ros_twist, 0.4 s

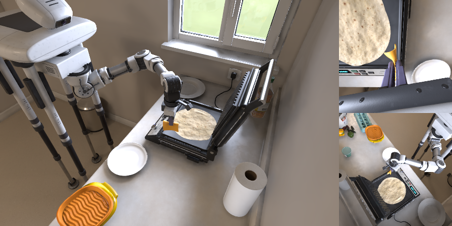R 761 29 176, 0 0 -100, 24 -97 0, 5. Camera 1064 -603 880, -33 66 -68, 89 45 1

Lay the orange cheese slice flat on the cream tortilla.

twist: {linear: {x: 0.153, y: 0.174, z: -0.006}, angular: {x: 0.01, y: 0.01, z: 0.00}}
gripper: {position: 0.006}
